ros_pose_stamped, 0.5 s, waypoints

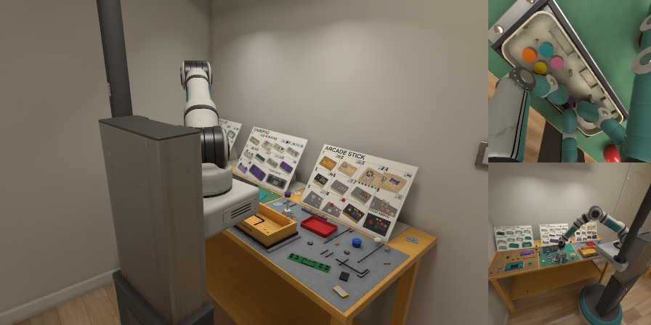R 397 471 872, 1 -2 -100, -13 -99 1, 16, tips 0 -16 133, 108 -35 134, 10 13 133, -10 13 133, -110 -36 132. Base. Camera -395 -574 1465, 69 65 -31, 69 -72 1
pose: {position: {x: 0.3973, y: 0.4709, z: 0.8720}, orientation: {x: 0.998, y: -0.067, z: 0.005, w: 0.008}}
gripper: {position: 0.0161}
thumb: {thumb_x: 0.0000, thumb_y: -0.0159, thumb_z: 0.1326}
index: {index_x: 0.1080, index_y: -0.0348, index_z: 0.1337}
middle: {middle_x: 0.0095, middle_y: 0.0132, middle_z: 0.1332}
ring: {ring_x: -0.0095, ring_y: 0.0129, ring_z: 0.1326}
little: {little_x: -0.1095, little_y: -0.0356, little_z: 0.1321}
base: {forward: 0.0000, left: 0.0000, turn_left: 0.000}

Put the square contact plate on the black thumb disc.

pose: {position: {x: 0.3976, y: 0.4714, z: 0.8861}, orientation: {x: 0.998, y: -0.067, z: 0.001, w: 0.006}}
gripper: {position: 0.0167}
index: {index_x: 0.1128, index_y: -0.0370, index_z: 0.1291}
middle: {middle_x: 0.0096, middle_y: 0.0133, middle_z: 0.1322}
ring: {ring_x: -0.0097, ring_y: 0.0133, ring_z: 0.1326}
little: {little_x: -0.1127, little_y: -0.0369, little_z: 0.1292}
base: {forward: -0.0001, left: 0.0000, turn_left: 0.000}
